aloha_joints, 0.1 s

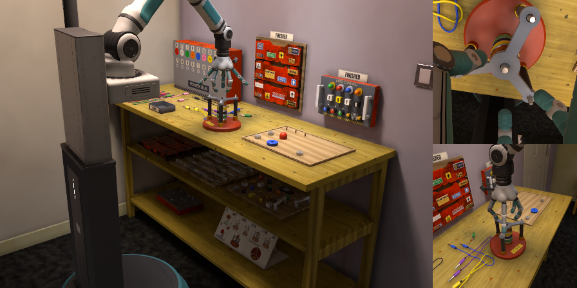R joints -15 38 95 0 46 142, 611 149 193, 0 0 -100, -60 -80 0, 72, tips 0 -43 146, 112 -37 130, 26 35 147, -26 36 146, -109 -36 133. Torso joints 837. Base. Camera -574 -1649 704, 51 79 -35, 84 -54 1
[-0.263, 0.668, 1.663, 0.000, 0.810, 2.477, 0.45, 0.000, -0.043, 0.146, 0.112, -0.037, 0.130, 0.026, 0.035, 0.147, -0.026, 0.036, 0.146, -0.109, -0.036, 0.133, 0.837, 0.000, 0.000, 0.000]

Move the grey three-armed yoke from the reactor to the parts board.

[-0.263, 0.698, 1.659, -0.001, 0.786, 2.485, 0.43, 0.000, -0.041, 0.146, 0.113, -0.037, 0.129, 0.024, 0.033, 0.147, -0.024, 0.033, 0.146, -0.112, -0.036, 0.130, 0.837, 0.000, 0.000, 0.000]
